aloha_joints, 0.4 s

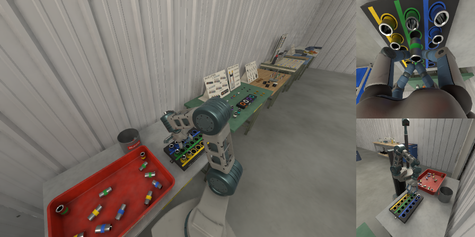R joints 53 -80 15 118 35 47 36, 496 -124 934, 10 -39 -91, 80 -51 31, 22, tips 0 -29 158, 31 0 159, 0 12 152, -15 0 152. Torso joints 578. Base. Camera 18 128 1561, 72 -31 -63, -39 -92 0
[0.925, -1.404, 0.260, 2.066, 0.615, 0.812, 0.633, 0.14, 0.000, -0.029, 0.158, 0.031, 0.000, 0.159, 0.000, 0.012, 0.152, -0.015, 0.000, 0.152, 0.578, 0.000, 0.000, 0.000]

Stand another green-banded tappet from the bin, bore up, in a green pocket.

[0.935, -1.405, 0.306, 2.095, 0.586, 0.738, 0.670, 0.05, 0.000, -0.020, 0.155, 0.011, 0.002, 0.151, 0.000, 0.012, 0.152, -0.015, 0.000, 0.152, 0.578, 0.000, 0.000, 0.000]
